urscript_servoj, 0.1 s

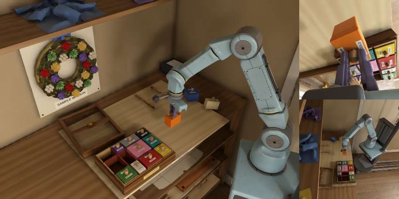R joints 8 24 3 113 -6 46 108, 517 -28 174, 6 8 -100, -77 63 0, 14. Torso joints 531. Camera 243 956 1015, 29 -74 -60, -93 -37 0
servoj([0.1318, 0.4214, 0.0446, 1.9767, -0.1094, 0.8095, 1.8776])
rq_move(205)
set_torso([0.531])

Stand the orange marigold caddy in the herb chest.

servoj([0.0389, 0.4933, 0.0660, 1.8399, -0.1577, 0.8705, 1.9942])
rq_move(254)
